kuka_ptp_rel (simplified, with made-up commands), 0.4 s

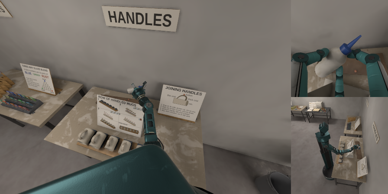R joints -74 29 67 100 -27 61, 199 679 297, 8 89 -45, 38 -45 -81, 44, tips 0 -36 152, 22 13 151, -25 14 151. Torso joints 819. Base. Head 70 48. Camera 57 75 892, 23 63 -74, 94 -34 0

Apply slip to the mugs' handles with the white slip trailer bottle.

PTP_REL {A1 7.50, A2 -3.61, A3 0.67, A4 -1.12, A5 -0.73, A6 -10.16}
GRIP(29.1)
